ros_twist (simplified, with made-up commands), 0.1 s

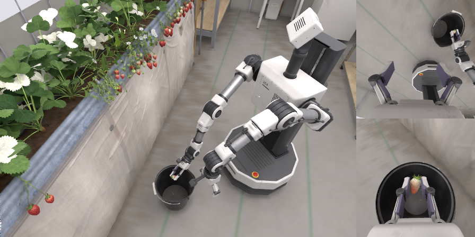R 720 -52 347, 78 24 -58, 29 -96 1, 25. L 680 248 745, 0 0 -100, 0 -100 0, 96. Camera 1018 608 1752, -30 -59 -75, -89 45 0

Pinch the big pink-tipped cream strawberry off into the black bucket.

right_twist: {linear: {x: 0.000, y: 0.000, z: 0.000}, angular: {x: 0.00, y: 0.00, z: 0.00}}
right_gripper: {position: 0.042}
left_twist: {linear: {x: 0.000, y: 0.000, z: 0.000}, angular: {x: 0.00, y: 0.00, z: 0.00}}
left_gripper: {position: 0.096}
